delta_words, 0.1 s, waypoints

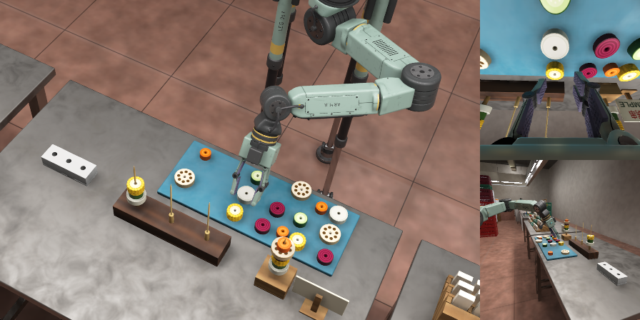R 121 1369 938, -22 86 -46, 91 0 -42, 48. Base. Camera 1457, 6 80 60, 100 -8 0

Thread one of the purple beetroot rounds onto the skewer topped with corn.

R right 34 down 8 near 2 cw 2 close 1 B500500500
